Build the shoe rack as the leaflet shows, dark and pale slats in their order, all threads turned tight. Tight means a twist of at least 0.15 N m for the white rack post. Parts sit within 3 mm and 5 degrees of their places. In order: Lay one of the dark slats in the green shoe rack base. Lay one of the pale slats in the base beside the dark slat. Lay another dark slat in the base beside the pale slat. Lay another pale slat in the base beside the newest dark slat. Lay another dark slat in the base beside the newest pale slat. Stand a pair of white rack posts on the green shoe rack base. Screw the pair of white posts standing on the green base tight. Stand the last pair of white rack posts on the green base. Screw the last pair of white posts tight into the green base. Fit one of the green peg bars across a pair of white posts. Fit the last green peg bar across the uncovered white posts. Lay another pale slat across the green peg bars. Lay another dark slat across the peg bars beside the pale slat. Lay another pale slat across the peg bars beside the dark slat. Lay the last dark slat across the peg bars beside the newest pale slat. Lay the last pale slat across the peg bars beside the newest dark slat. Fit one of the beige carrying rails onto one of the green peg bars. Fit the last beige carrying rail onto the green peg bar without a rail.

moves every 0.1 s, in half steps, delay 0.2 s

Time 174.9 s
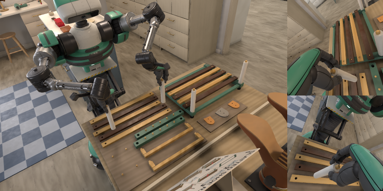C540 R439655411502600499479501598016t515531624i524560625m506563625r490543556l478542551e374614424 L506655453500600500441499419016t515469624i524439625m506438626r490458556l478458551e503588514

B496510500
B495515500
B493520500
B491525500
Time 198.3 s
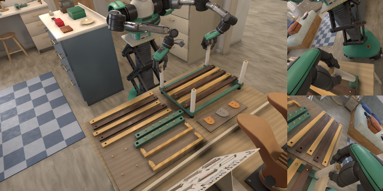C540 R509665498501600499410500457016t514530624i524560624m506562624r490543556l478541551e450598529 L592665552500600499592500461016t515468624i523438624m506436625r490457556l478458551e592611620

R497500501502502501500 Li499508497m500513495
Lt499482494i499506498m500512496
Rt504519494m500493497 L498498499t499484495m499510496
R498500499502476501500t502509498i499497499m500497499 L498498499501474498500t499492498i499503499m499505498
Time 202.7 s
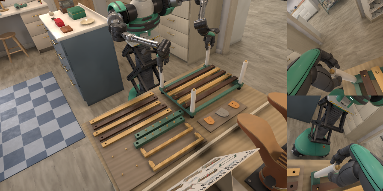C540 R508664499500600500500500600020t515528624i523564626m507562626r490540566l479539559e451612527 L592665551500600500426500433017t515470623i523439624m506438624r490459565l479460559e587597615

R501500503501596498500t502513496m500492497r500500497l501500498e394496496 L503500502500598500500t503471488i498511496m500512495r500500497l501499498
R502500501501598498500t502514496i499496499r500500497l501501498 L503500502499598502500t502474489i499510496m500511495l500500498e530484573
R503500502500600500500t503516495i499495499m500491496r500500497l501501498 L504500501499598502500t501476491i499509497m499510496r500500497l500500498
R502500501500600500500t503518494i499494498m500490495r500500497l500500498 L503500499500598500500t500478491i499508497m500508496l500500498
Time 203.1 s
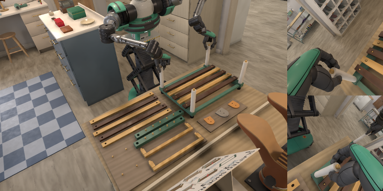C540 R508664498499600500561501579017t514530624i524562624m506562625r490540562l479540556e434612526 L592665551500600500400500492015t516469623i523439624m506438624r490460561l479460556e592593625

R503500499498598499500t502519494r500500497l500500498e418482522 L503500499500598500500t500479493i499507498m500507497r500499497l500499498e527512588
R503500499498594499500t502518494m499490496l500500498 L503502499499596502500t499480493l500499498
R503500499499590497500t502519494r500501498l500501498 L503502499499592502500t499481493r500499498l500499498e515514575
R503502499501586498500 L503502499499586502500i499506498m500506498r500499498
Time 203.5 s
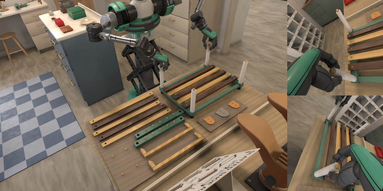C540 R508664498499600500598501519016t515530624i524562624m507562625r490540559l479540553e414609530 L592664551500600501420499560016t516470623i523439624m506439624r490459558l478459553e599593643

R503502499500584500500 L501502498499584502500t499482494l500499499
R503502499500582500500r499501499l500501499 L501502498499582502500r500499499
R504502498500580500500 L501502498499582502500
R502502497499580502500 L501502498499580502500
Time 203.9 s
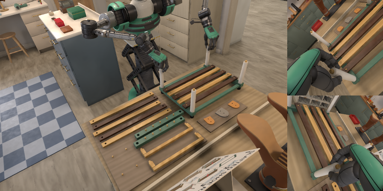C540 R508664498500600500590500457016t515531624i523562624m506561625r491541557l479541552e407605533 L592664551500600501472499596016t516470623i523439624m506438624r490458556l478458551e602597655

R502502497499582502500r500502499 L502502497499582502500e506550494
R502502497499586502500 L502502497499586502500e507562478
R502502497499590502500 L503502499499590502500
R501502496499594502500 L503502499501594503500
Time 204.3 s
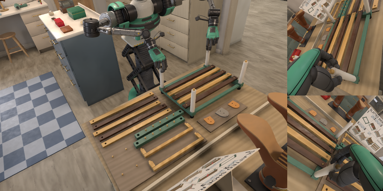C540 R508664498501600500550500413016t515531624i523562624m506561625r490543556l478542551e410603532 L592664552501600501531499595016t516470623i523439624m506438624r490458556l478458551e603604657

R501502496501598503500 L501502498501598503500t498482494r499499500
R501502496501600503500e596494490 L501502498501600503500
R498502496499600504500e594494496 L501500498500600500500
R498502496499600504500 L501500498500600500500
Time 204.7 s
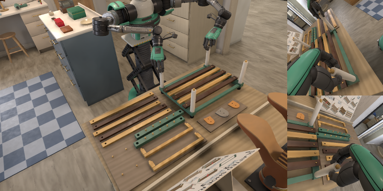C540 R509664498501600500482501402016t514530624i523562624m506561625r490543556l478542551e426601528 L592665552500600500585499552016t516469623i523439624m506438624r490457556l478458551e602612646

R499502497501600503500e588492509 L500500500502598501500i499508497m500508496e460494398
R498502499501598503500t503518494i499495499m500491496e585476516 L500500500502598501500
R498502499501584503500e568482517 L500498500503584499500t499482493m499509496
R498502499501548503500 L498498499503546499500t499480493i499509497m499510496
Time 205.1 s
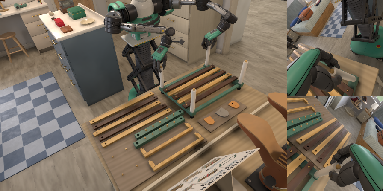C540 R509664498501600500421501439016t514530624i523562624m506561625r490543556l478542551e444600528 L592665552500600499598500482016t515469623i523439624m506437624r489457556l478458551e596613626

Lt500477492i498511497m499513496
hold
Rt503516495
Ri499495498 L498500499500502500500t501478493i499510497m500511496
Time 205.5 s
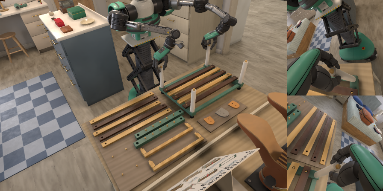C540 R509664498500600499406500465016t514531624i523562625m506562625r490543556l478542551e453598529 L592665552500600500589500455015t514469623i523440624m505437624r489457556l478458551e590612616

R498502499502498501500t502514496i499496499m500492497 L498500499500498500500t501482494i499508497m500509496
R498500499502468501500t501506499i500499500m500497499 L499500497500468500500t500492498i499503499m500504499
R499500497502428501500t500499500i500501500m500501500e455478496 L499500497501430498500t500500499i499499500m500499500e533496558
R499500497502406501500i500501500 L499500497498408499500t500501500i499499500m500499500
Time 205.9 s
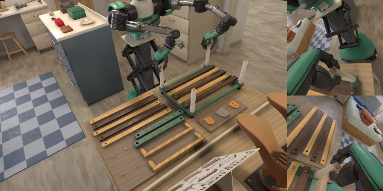C540 R509664498500600499408500462016t514530624i523562625m506562625r490543556l478542551e453598529 L592665552500600500590500457016t513470624i524440624m505438625r489457556l478458551e590612616

R498500499502402501500t500499500i500502500m500502500 L499500497498402499500t500502500i500499500m500499500e542494598
R499502502503402499500t499499500i500503500m500502500 L501500498500402500500t500502500i500499500m500498500
R499500502503402499500t499497500i500505500m500505500e414492503 L501498498497402501500t500504500i500496500m500496500
R497500501502402501500t500496500m500506500r500499502l500499501 L500498500497400501500t501504500i500494500m500495500r500500503l500500503e520486593
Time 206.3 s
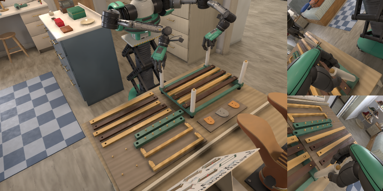C540 R509664498500600500452500412022t515527624i523564625m506564625r490543556l478542551e441594529 L592665552501600501597499523020t513472624i523437625m505436625r489457556l478458551e598612632

R499498502500402500500t500496500i500504501r500498506l501498505 L499500502498402499500i500494500m501496500r500501504l501502505
R499496502501406498500t501498500m501502500r500499504l500498504 L498498499498406499500i500497500r500502507l501503506
R497500501501412498500r500499506l500498506e426522513 L497500501498412499500r500501504l500501503
R498500499501414498500r500499505l500499504 L498498499498416499500t501501501m500499500r500500503l500500502
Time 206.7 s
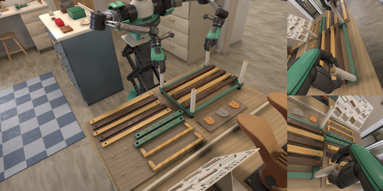C540 R509664498500600500522500403031t514523624i523569625m506570625r490541560l479540554e423594530 L592665551501600501557499582030t514476624i523430625m506431625r490458560l478459555e603609651

R500500500501416498500l501500504 L500500500498418499500r500500502l500500502
R498500499501418498500 L500500500500418500500l501501502
R498498499501420498500r500500501e485512504 L501498498500418500500r500500502l501500501
R499498497501422498500e495522497 L501500498498420499500r500501501l501500501
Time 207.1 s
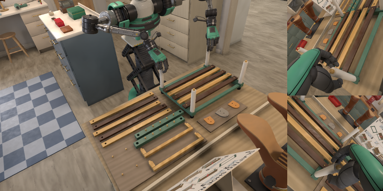C540 R509664499500600500576501435032t515523624i523570626m507570625r490540565l479539559e410598533 L592665552500600501498499600032t515477624i523430625m506430625r490459564l478460558e603605659

R499498497501420498500e506546492 L501500498499418497500r500501501
R498500499501414498500 L503500499501414498500
R498498499501410498500 L501496498501410498500
R500500500500406500500 L502500501501404498500
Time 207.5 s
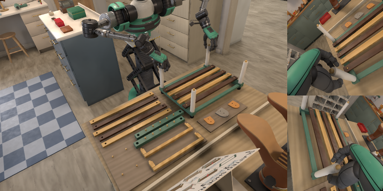C540 R508664498499600500599501489032t515523624i523570626m507570625r490540566l479539560e408604533 L592665551500600500441500581032t515477625i523430625m506430625r490460566l479461560e603603655

R500500500500402500500e577514479 L502500501501402498500
R500498500501400498500 L500500500503402499500e472488409
R500498500501402498500 L500498500503400499500e467488413
R499502502500402500500 L499500502503400499500
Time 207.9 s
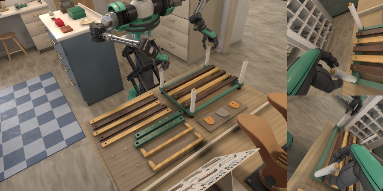C540 R508664498499600500583500556032t515523624i523570626m507570625r490540566l479539560e419610528 L592664551500600499403500524032t515477625i523430625m506430625r490460566l479461560e600601639

R500500500499402502500 L499500502501402498500e462500424
R498498499499402502500 L496500502502402501500e453476430
R497498501499420502500 L497496501500420500500e459478443
R497498501499458502500 L497496501501458498500
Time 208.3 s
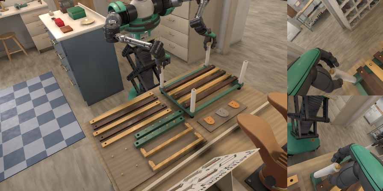C540 R508664498501600501524499597032t515523624i523570626m507570625r490540566l479539560e441612526 L592665551500600500412500453032t515477625i523430625m506430625r490460566l479461560e592600622

hold
L499498502
hold
Rt500505500i500494500m500495500 Lt500494500i500504500m500505500
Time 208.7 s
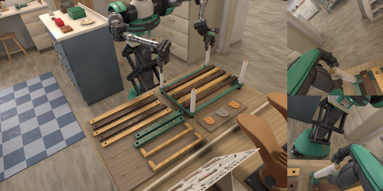C540 R508664499500600501496499600032t515523624i523570626m507570625r490540566l479539560e451612527 L592665552501600501429501430032t515477625i523430625m506430625r490460566l479461560e587597615

R502500501 L501500503
R501500503t500505500i500494500m500495500 Lt500494500i500504500m500505500
Rt500504500i500496500m500496500 Lt500499500i500504500m500505500
Rt500500499i500499500m500499500 Lt500500499i500504500
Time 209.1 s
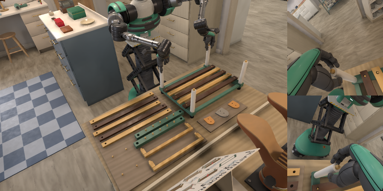C540 R508664499500600500496500600023t515527624i523565626m507565625r490540566l479539560e451612527 L592665552500600501428501430024t515473625i523433625m506434625r490460566l479461560e587597615

Rt501506498i500497499m500498499r500500499l500500499 L502500501499502502500t500496499i500499500m501500500
R500500500500520500500t501514496i499494497m499495497r500500497l500500497 L502500501499520502500t501487497i500502499m500503498r500500499l500500498
R502500501499556502500t502521494i499490497m499491496e444498494 L502498501500556500500t502479494i499507498m500507497r500500497
R501498503497584501500t503526491i498488496m499489495r500500497l501500497 L502498501500584500500t502479493i499508498m499507497l501500497
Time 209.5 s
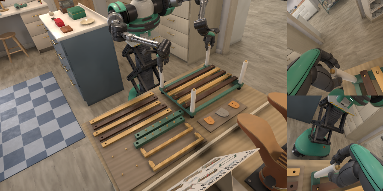C540 R508664499500600500498500600019t515528624i523561625m507563625r490540565l479539559e451612527 L592665552500600500427500432021t515472624i523436625m506437625r490460566l479461560e587597615

R501498503498596499500r500500497e399496493 L503498502500596500500t501478492i499507498m500508496r500500497e527476564
R502500501501598498500i498487495m500488495l501501498 L503500502500598500500t501477492m500509496r500500497l501499498
R503500499500598500500t503522492i498488496m500489496r500500497l500500498e400490510 L503500502500598500500i499507497l500500498
R503500499498598499500t503520493i498489496m500490496l500500498 L504500501499598502500t500479493r500500497l500500498
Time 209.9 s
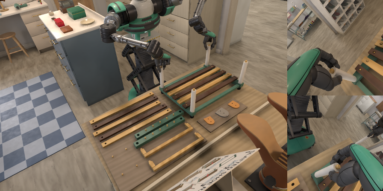C540 R508664499499600500556501583016t515531624i523561625m506562624r490540561l479540556e435611526 L592665551500600500401500487016t516469624i523438625m506438624r490460562l479461556e592593624

R503500499498598499500t502518494i498490497m500491497r500501497l500500498 L503500499499598502500t500480493i499506498m499508497l500500498e528506591
R503500499498596499500t502516495i499491497m500492497l500501498 L503500499500596500500t500481493m500507497r500499497l500499498
R504502498498592499500t502515495i499492497m500493497l500501498e445474521 L503500499500592500500
R504502498501586498500t501514496i499493498m499493498r499501498 L503500499499588502500i499505498m500507497r500499498l500499498
